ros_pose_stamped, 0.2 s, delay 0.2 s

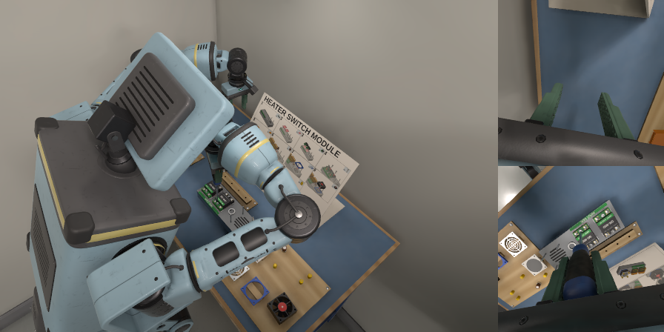R 343 -1 212, 0 1 -100, 26 97 1, 29. L 600 317 126, 1 0 -100, -100 0 -1, 51. Base. Camera 79 -553 973, 36 53 -76, 85 -53 4
right_pose: {position: {x: 0.3427, y: -0.0007, z: 0.2118}, orientation: {x: -0.131, y: -0.991, z: -0.006, w: 0.000}}
right_gripper: {position: 0.0289}
left_pose: {position: {x: 0.6005, y: 0.3169, z: 0.1258}, orientation: {x: -0.705, y: 0.709, z: -0.003, w: 0.001}}
left_gripper: {position: 0.0505}
base: {forward: 0.0000, left: 0.0000, turn_left: 0.000}

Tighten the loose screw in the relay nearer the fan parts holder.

right_pose: {position: {x: 0.3427, y: 0.0044, z: 0.2061}, orientation: {x: 0.328, y: -0.945, z: -0.002, w: -0.005}}
right_gripper: {position: 0.0000}
left_pose: {position: {x: 0.6003, y: 0.3170, z: 0.1257}, orientation: {x: -0.705, y: 0.709, z: -0.003, w: 0.001}}
base: {forward: 0.0001, left: -0.0001, turn_left: 0.000}
